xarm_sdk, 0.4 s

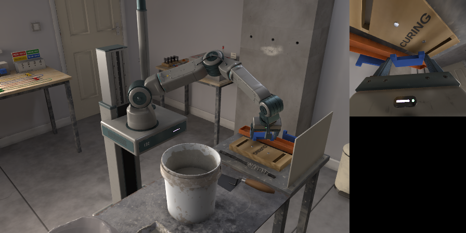R 582 265 921, -30 42 -86, -78 -62 -2, 89. Base. Camera 1146 -819 1567, -65 63 -42, 70 71 -2
arm.set_servo_cartesian([582.2, 265.4, 920.8, -178.3, 30.9, -50.8])
arm.set_gripper_position(689)
base.move(0.0, 0.0, 0.0)

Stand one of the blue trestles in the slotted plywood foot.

arm.set_servo_cartesian([568.8, 258.1, 936.4, -173.2, 18.3, -42.9])
arm.set_gripper_position(612)
